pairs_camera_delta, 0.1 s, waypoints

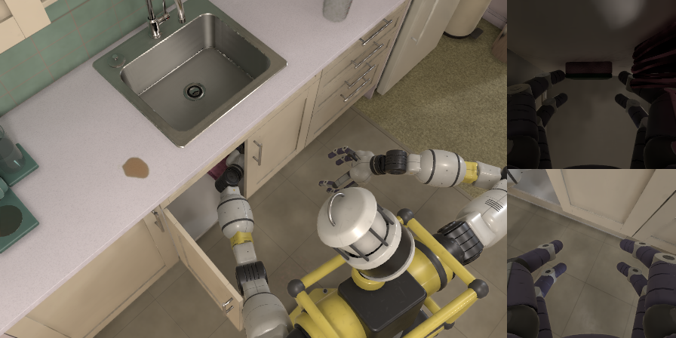R 357 17 2179, -65 13 75, 34 -83 44, 125, tips 29 -75 235, 29 75 235, -29 75 235, -29 -75 234. L 17 -108 2411, 41 -50 77, -88 -43 19, 117, tips 29 71 234, 29 -71 235, -29 -71 235, -29 72 234. Camera 2141, 2 -46 -89

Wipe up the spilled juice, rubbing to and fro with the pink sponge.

R: position x=+0 y=+0 z=+0 rotation rx=+0.0 ry=-0.1 rz=-0.2 grip=-1 thumb thumb_x=+0 thumb_y=-1 thumb_z=+0 index index_x=+0 index_y=+0 index_z=+0 middle middle_x=+0 middle_y=+0 middle_z=+0 ring ring_x=+0 ring_y=+0 ring_z=+0 | L: position x=-1 y=-1 z=+0 rotation rx=+0.0 ry=-0.1 rz=+0.0 grip=-1 thumb thumb_x=+0 thumb_y=+0 thumb_z=+0 index index_x=+0 index_y=+0 index_z=+0 middle middle_x=+0 middle_y=+0 middle_z=+0
